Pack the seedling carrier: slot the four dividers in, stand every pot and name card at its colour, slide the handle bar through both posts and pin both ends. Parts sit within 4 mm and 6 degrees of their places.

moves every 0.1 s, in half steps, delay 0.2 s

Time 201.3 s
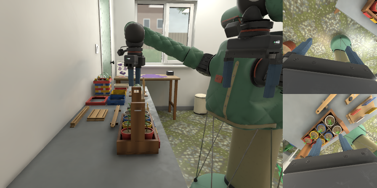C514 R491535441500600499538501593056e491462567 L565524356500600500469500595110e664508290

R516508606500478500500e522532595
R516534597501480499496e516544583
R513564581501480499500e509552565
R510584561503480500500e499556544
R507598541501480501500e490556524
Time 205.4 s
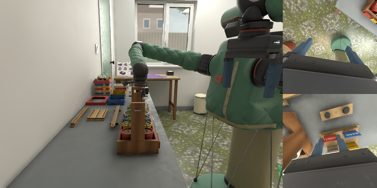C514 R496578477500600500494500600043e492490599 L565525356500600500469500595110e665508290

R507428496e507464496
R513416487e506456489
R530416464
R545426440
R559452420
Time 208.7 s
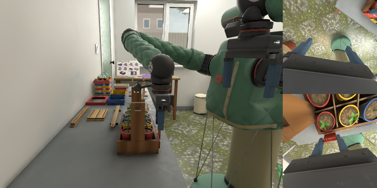C514 R516567395500600500494500600043e484479513 L565525356500600500469500595110e664508290

hold
R496498501
R492498500
hold
hold
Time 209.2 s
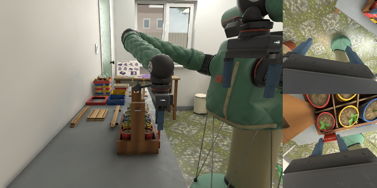C514 R515567395500600500494500600043e484479513 L565525356500600500469500595110e664508290

R500500503
R500502503
R501502501
R503502503
R503502503
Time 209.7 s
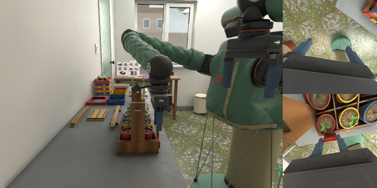C514 R514568395500600500494500600043e484479514 L565525356500600500469500595110e664508290

R500502503
hold
hold
hold
R503510503
R503522503
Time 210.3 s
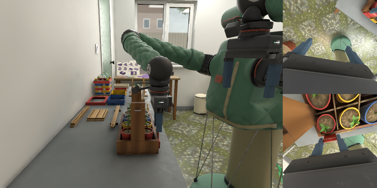C514 R514569395500600500494500600043e484480513 L565525356500600500469500595110e664508290

R501526501
R501518501e500512486
R501508501
R503502503499500501510
R501498504499500501508
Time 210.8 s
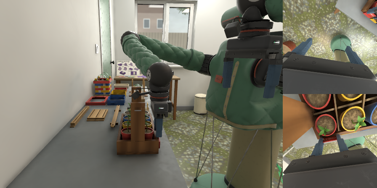C514 R514574395500600500494500600043e483482512 L565525356500600500469500595110e664508290

hold
hold
R501498501
hold
hold
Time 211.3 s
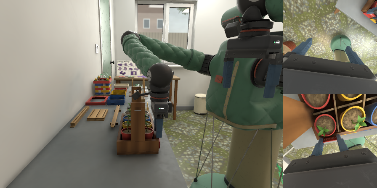C514 R514574395499600500494500600043e483482512 L565525356500600500469500595110e664508290

hold
hold
hold
hold
hold
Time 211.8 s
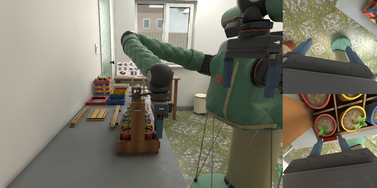C514 R514575395499600500494500600051e483482512 L565525356500600500469500595110e664508290

R501472501500502500500
R501446504500506500497
R500426517500518500500
R499422533500530500493
R499424547500538500500e509454542
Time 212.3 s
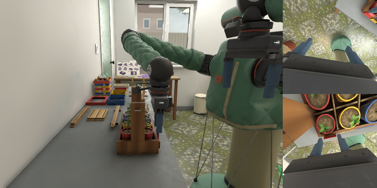C514 R514569395500600500496500600048e484479513 L565525356500600500469500595110e664508290

R499440555500538500497e507458549
R496446569500540500500e507462561
R493454581500540500494e506470574
R495464593500538500500e506476582
R495476599500536500497e506484588
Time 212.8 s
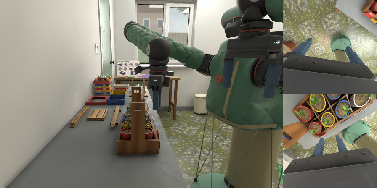C514 R513552409499600500531500595032e486467527 L565525356500600500469500595110e664508290

R495490591501536499500e506490579
R496498581501540499497e506494568
R498504574500540500500e507496561
R496508578500540500496e509498565
R495512585500540500500e510502572
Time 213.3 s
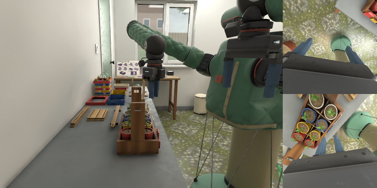C514 R512548432500600500561500579026e489461550 L565524356500600500469500595110e664508290

R495514591500540500497e513506578
R495518593500540500500e515510579
R495522591500540500500e515514579
R496522586500540500500e516514575
R498524582501540499497e516516572
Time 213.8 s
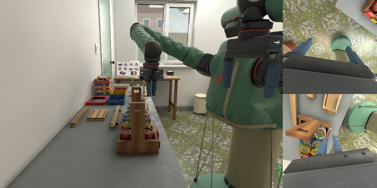C514 R510553454499600500585501553019e493461571 L565524356500600500469500595110e664508290

R496524572501538499500e516516558
R496528564500540500500
R497540559500538500500
R497552554500532500500
R497554537500522500500
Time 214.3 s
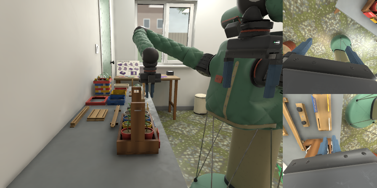C514 R509559471500600500597500523016e498464590 L565525356500600500469500595110e665508290

R499544516500512500500e489518494
R500524503e490506484
R503508500e493502487
Re494506494
hold
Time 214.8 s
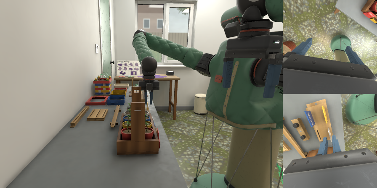C514 R508571478500600500600500506016e497469595 L565525356500600500469500595110e665508290

hold
hold
hold
hold
hold
R500512503
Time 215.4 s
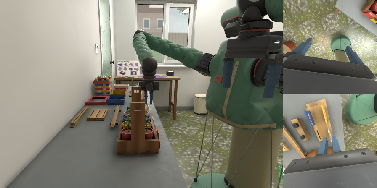C514 R508571478500600500600500506016e497470595 L565525356500600500469500595110e665508290

R500526503
R503534503
R501528501
R501516501
hold
hold
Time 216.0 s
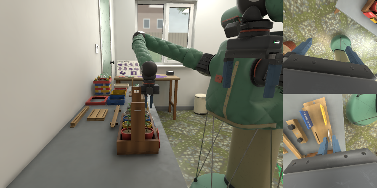C514 R508577478500600500600500506016e495473594 L565525356500600500469500595110e665508290

R501498501500500500484
hold
hold
hold
hold
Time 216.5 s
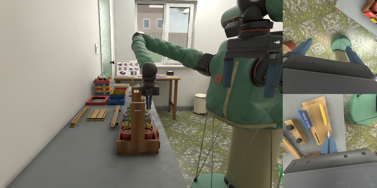C514 R508578478500600500600500506002e495473593 L565525356500600500469500595110e665508290

hold
R501476504
R503452500e511474503
R503430486
R505424466
R510432436
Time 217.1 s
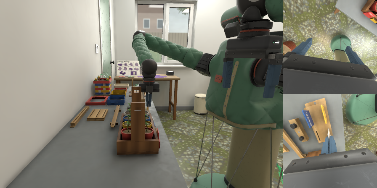C514 R508572477500600500600500506002e496471594 L565525356500600500469500595110e665508290

R512446408e478460400
R515464391e472464377
R515478391499502501500e474476379
R515510411e473500394
R511536435e473516411
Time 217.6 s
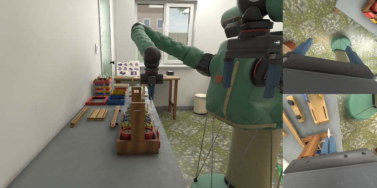C514 R511558456500600501600500506002e494460577 L565525356500600500469500595110e665508290

R504546470
R501540490
R501522501
hold
R503498503
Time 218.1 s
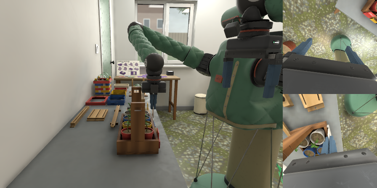C514 R512567444500600500600500505002e489462559 L565525356500600500469500595110e664508290

hold
hold
hold
R500498503
R500498503
hold
